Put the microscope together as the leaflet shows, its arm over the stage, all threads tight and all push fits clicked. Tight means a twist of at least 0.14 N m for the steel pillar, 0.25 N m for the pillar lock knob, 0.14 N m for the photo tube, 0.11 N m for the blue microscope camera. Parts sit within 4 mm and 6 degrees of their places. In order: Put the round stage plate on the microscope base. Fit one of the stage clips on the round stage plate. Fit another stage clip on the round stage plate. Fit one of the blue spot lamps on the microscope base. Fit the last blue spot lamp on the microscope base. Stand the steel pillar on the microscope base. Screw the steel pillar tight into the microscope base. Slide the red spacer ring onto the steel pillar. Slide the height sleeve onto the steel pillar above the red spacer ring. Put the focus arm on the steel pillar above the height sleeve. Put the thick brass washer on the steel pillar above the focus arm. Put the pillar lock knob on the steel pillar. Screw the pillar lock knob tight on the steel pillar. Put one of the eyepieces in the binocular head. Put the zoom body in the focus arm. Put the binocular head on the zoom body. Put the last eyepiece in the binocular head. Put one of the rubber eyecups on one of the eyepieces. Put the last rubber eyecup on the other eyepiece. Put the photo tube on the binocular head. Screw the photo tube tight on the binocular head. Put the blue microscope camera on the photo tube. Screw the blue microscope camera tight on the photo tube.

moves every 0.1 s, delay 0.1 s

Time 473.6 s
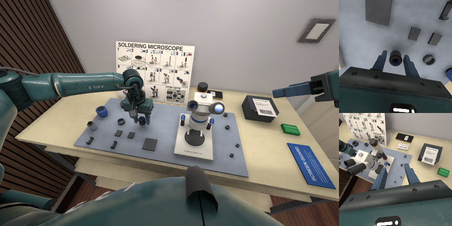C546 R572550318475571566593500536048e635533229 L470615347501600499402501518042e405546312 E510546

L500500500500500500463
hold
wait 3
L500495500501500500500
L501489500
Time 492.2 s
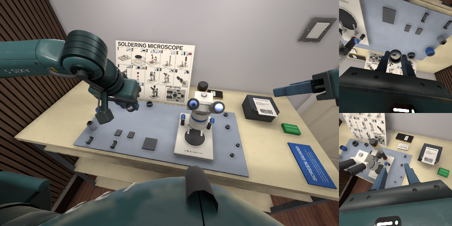C546 R572549318475571566593500536048e635532229 L470573329508591541402500518033e391526301 E510546

L523476479509500498500
L524477480509500498500
L526478483508500498500e534472515
L527480483507500499500e538471513
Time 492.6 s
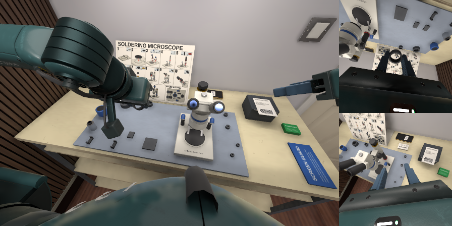C546 R572549318475571566593500536048e635532229 L481562320510583554402500518033e402518307 E510546

L529484484506501499500e542475512
L532487486506501499500e544479510
L535489489505501499500e547481508
L537491490504501499500e548483505
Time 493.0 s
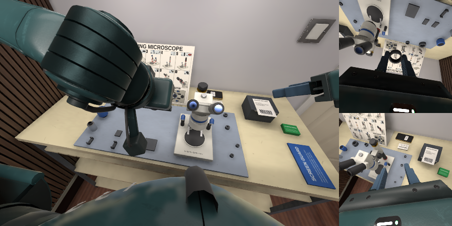C546 R570551318475571566593500536048e633534229 L491557313512577562402500518033e418508312 E510546

L538491489503500499500e547480500
L537492489503500499500e544474491
L538493490503501499500e542477488
L539494491503501499500
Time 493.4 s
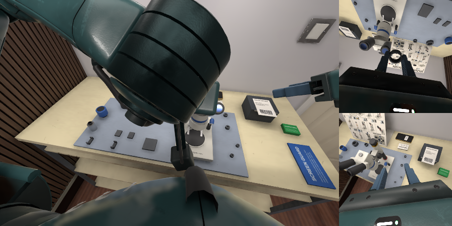C546 R572550318475571566593500536048e635533229 L509552308513574566402500519033e440498312 E510546

L537498493
L533502497502501500500
L525504501
L517506503
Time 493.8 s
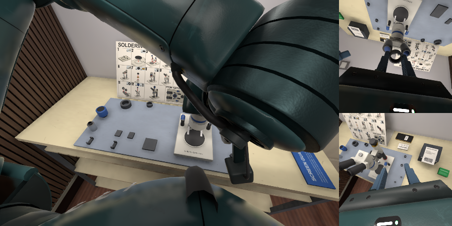C546 R570551318475571566593500536048e633534229 L523552305513571569402500519033e455496308 E510546

L510507505
L504507507
L501504505
hold
